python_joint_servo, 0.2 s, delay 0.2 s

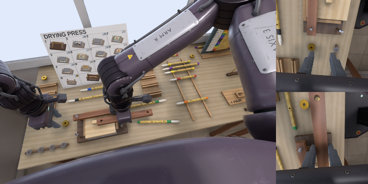R joints 105 9 -116 117 -63 3 105, 329 2 917, 0 0 -100, -100 0 0, 25. L joints 117 65 -131 127 -70 -1 -121, 362 271 932, -1 0 -100, -100 0 1, 35. Torso joints 761. Base. Head -12 59. Camera 122 -10 1456, 50 -11 -86, -20 -98 0
right.servo_j([1.835, 0.153, -2.019, 2.037, -1.096, 0.057, 1.839])
right.gripper.move(0.025)
left.servo_j([2.035, 1.126, -2.280, 2.221, -1.229, -0.011, -2.121])
left.gripper.move(0.035)
torso.move(0.761)
base.move(0.000, 0.000, 0.000)
head.move(-0.202, 1.030)

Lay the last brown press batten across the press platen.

right.servo_j([1.836, 0.159, -2.020, 2.041, -1.095, 0.055, 1.837])
right.gripper.move(0.000)
left.servo_j([2.034, 1.120, -2.277, 2.222, -1.229, -0.010, -2.114])
base.move(-0.012, 0.082, 0.004)
head.move(-0.199, 1.027)
